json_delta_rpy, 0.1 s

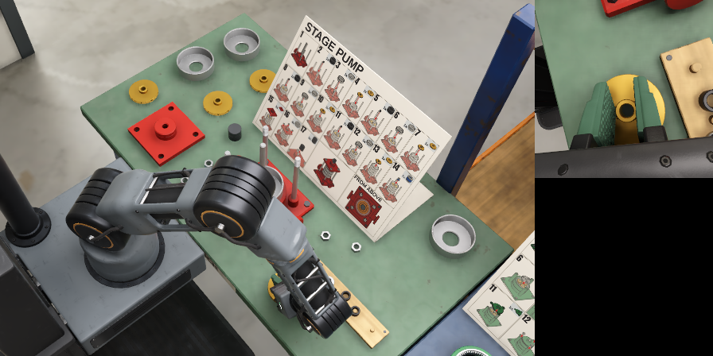R 282 -233 32, 12 70 -70, 98 -17 0, 21. Base. Camera -99 -590 1254, 36 39 -85, 76 -65 2

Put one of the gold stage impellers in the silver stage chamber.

{"arm": {"position": {"x": 2.7, "y": 5.1, "z": 17.2}, "rotation": {"roll": 0.0, "pitch": 0.0, "yaw": 0.5}, "grip": 0.18}}
